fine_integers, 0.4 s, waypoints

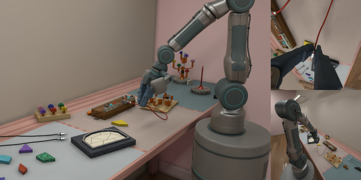R 372 195 111, 32 18 -93, -84 51 -19, 8. Base. Camera -300 1431 604, 48 -83 -29, -86 -51 3
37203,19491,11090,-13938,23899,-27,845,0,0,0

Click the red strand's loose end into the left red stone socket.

43372,17881,11582,-8009,26046,548,752,-7,-1,1
